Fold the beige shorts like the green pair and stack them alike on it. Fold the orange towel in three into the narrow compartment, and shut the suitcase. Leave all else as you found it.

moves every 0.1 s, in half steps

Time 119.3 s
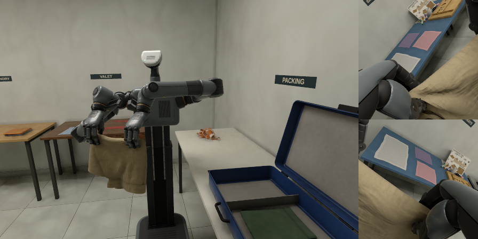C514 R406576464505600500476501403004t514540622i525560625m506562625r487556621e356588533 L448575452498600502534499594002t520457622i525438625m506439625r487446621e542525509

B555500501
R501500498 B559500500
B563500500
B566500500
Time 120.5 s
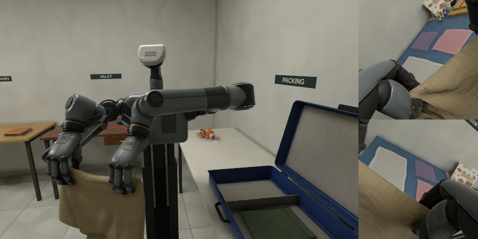C514 R417577385505600500476502403004t514540622i525560625m506562625r487556621e366588454 L458576373498600502534499594002t520457622i525438625m506439625r487445621e552525431

B539500500
B531500500
B523500500
B514500500
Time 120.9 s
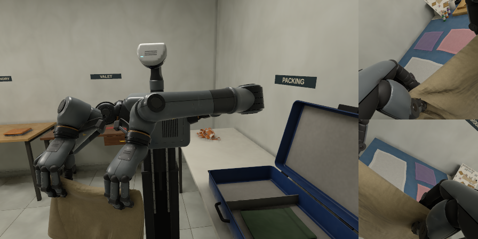C514 R419577373505600501476502403004t514540622i525560625m506562625r487556621e368588440 L460576361498600502534499594002t520457622i525438625m506439625r487445621e554525417

B506500501
B501500505
B499500513
B499500523
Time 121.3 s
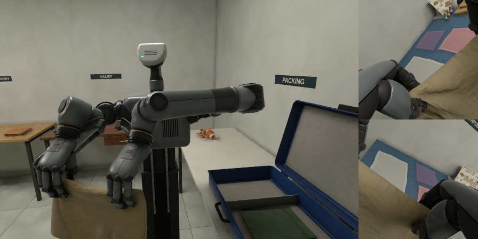C514 R421576372505600500478501402004t514540622i525560625m506562625r487556621e369588437 L463575361498600502532499595002t520457622i525438625m506439625r487445621e555525417

B500500533
R505500497 L505500497 B500500543
B500500551
R504498501 L504498501 B500500558
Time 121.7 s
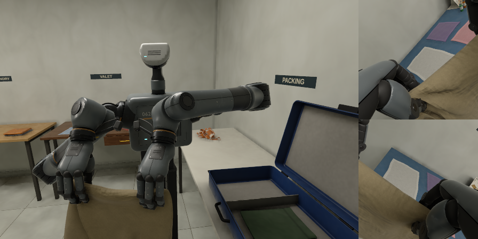C514 R438577366505600501491501400004t515540622i525560625m506562625r487556621e377588425 L481576360498600502519499598002t519457622i525438625m506439625r487445621e564525427

L503496505 B500500564
B500500570
L502498501 B500500574
B500500579
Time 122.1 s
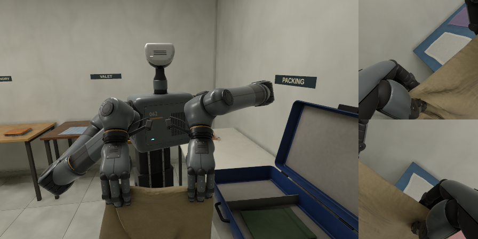C514 R466577362504600502512501401004t515540622i525560625m506562625r487555621e393588408 L509575366497600501498499600002t519457621i525438625m506439625r487445621e576525447

L502500501500498500500 B500500582
B500500583
R501498504 B500500584
B500500583
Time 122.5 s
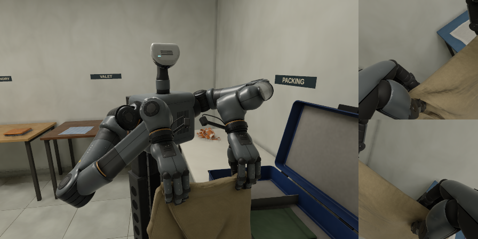C514 R499577365504600503536501407004t516540622i525561625m506562625r487555621e417588391 L540575379497600500473499596002t518457621i525438625m506439625r487445621e585524474

B500500582
B500500577
B500500573
L498498500 B500500568
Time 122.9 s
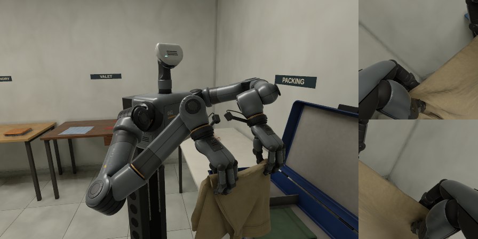C514 R529577375503600504556501417004t516540622i525561625m506561625r487555621e443588382 L565575398497600500452499588002t518457621i525438625m506439625r487445622e587524501

B500500563
R498498499 Lm500513494r500502499 B500500556
L498498499 B500500547
B500500539
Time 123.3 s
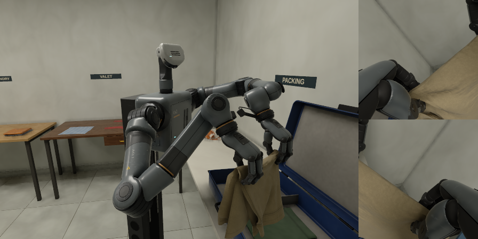C514 R547576386502600504569501427004t516540622i525561625m506561625r487555621e463588379 L580575414497600499438499579002t517457621i525438625m506439625r487445621e585524521

B500500530
B500500521
R498500499 L498498499 B500500511
R495500497 L497498497500502500500
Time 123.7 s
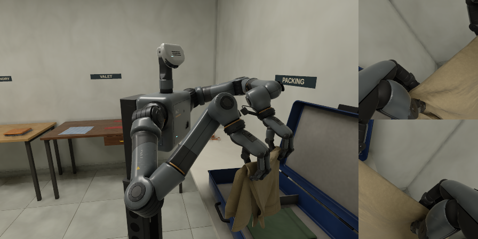C514 R553577390502600504573501431004t516540622i525561625m506561625r487555621e471588378 L584575420497600499434499575002t517457621i525438625m506439625r487445621e583524529

hold
hold
hold
hold
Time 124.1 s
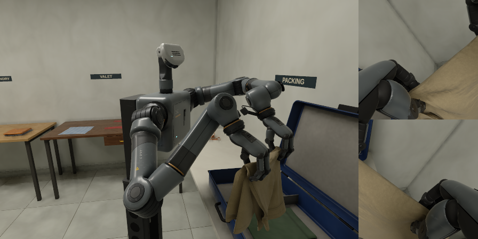C514 R552577390502600504572501431004t516540622i525561625m506561625r487555621e471588378 L584575420497600499435499576002t517457621i525438625m506439625r487445621e583525529

hold
hold
hold
hold
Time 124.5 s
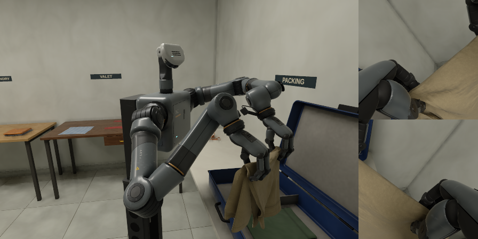C514 R552577390502600504572501431004t516540622i525561625m506561625r487555621e471588379 L584575420497600499435499576002t517457621i525438625m506439625r487445621e583525528

hold
hold
hold
hold
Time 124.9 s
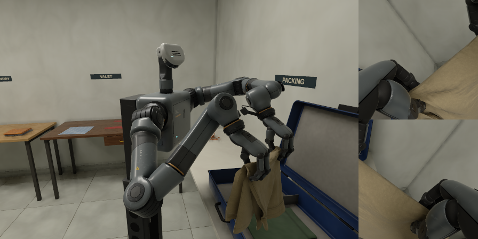C514 R553577390502600504572501431004t516540622i525561625m506561625r487555621e471588379 L584575420497600499435499576002t517457621i525438625m506439625r487445621e583525528

hold
hold
hold
hold
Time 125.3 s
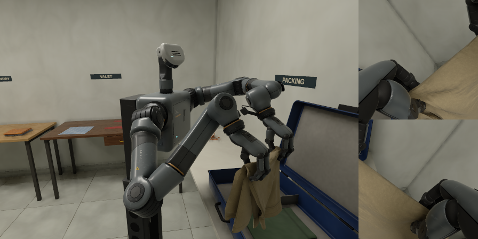C514 R552577390502600504572501431004t516540622i525561625m506561625r487555621e471588379 L584575420497600499435499576002t517457621i525438625m506439625r487445621e583525528

hold
hold
hold
hold
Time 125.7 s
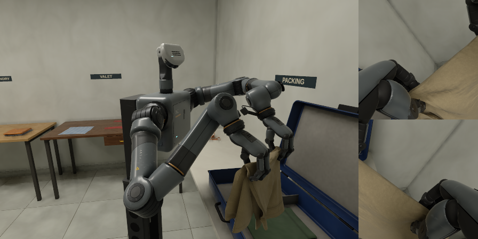C514 R552577390502600504572501431004t516540622i525561625m506561625r487555621e471588379 L584575420497600499435499576002t517457621i525438625m506439625r487445621e583525528

hold
hold
hold
hold
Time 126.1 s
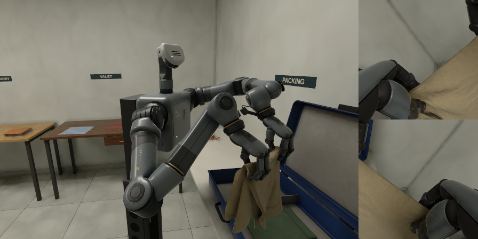C514 R553577390502600504572501431004t516540622i525561625m506561625r487555621e471588379 L584575420497600499435499576002t517457621i525438625m506439625r487445621e583525528

hold
hold
hold
hold
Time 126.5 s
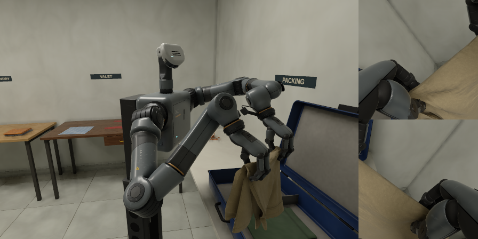C514 R552577390502600504572501431004t516540622i525561625m506561625r487555621e471588379 L584575420497600499435499576002t517457621i525438625m506439625r487445621e583525528

hold
hold
hold
hold
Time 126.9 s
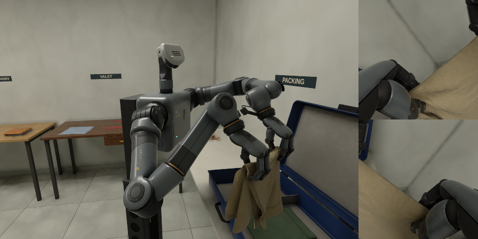C514 R552577390502600504572501431004t516540622i525561625m506561625r487555621e471588379 L584575420497600499435499576002t517457621i525438625m506439625r487445621e583525528

hold
hold
hold
hold
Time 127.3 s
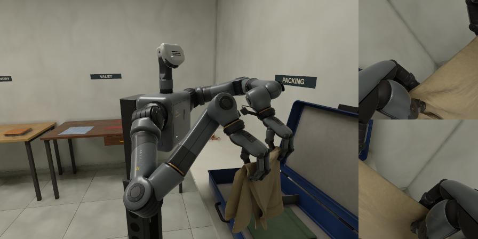C514 R552577390502600504572501431004t516540622i525561625m506561625r487555621e471588379 L584575420497600499435499576002t517457621i525438625m506439625r487445621e583525528

hold
hold
hold
hold
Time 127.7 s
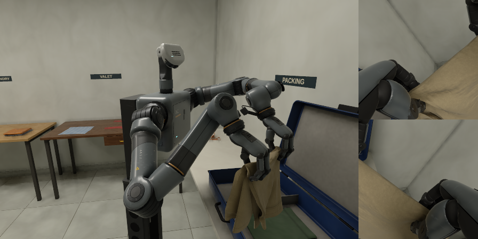C514 R552577390502600504572501431004t516540622i525561625m506561625r487555621e471588379 L584575420497600499435499576002t517457621i525438625m506439625r487445621e583525528

hold
hold
hold
hold
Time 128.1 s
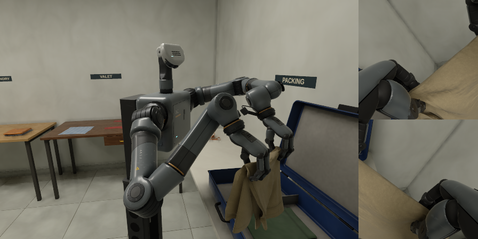C514 R552577390502600504572501431004t516540622i525561625m506561625r487555621e471588379 L584575420497600499435499576002t517457621i525438625m506439625r487445621e583525528

hold
hold
hold
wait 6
R512500505498494499500e496486491 L506500509498496499500
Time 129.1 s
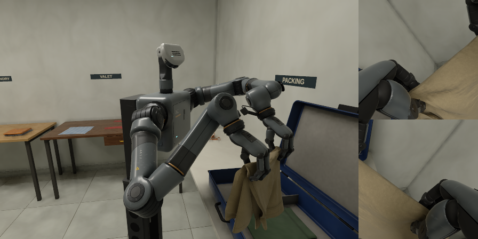C514 R552577390502600504572501431004t516540622i525561625m506561625r487555621e471588379 L584575420497600499435499576002t517457621i525438625m506439625r487445621e583525528

R527502508497490497500e493470481 L515502519497490497500
R538502511497486497500e496460474 L523502527497484497500
R545502515497482497500e502462477 L527504532497482497500
R550502518497480495500e515474486 L530504536497482497500
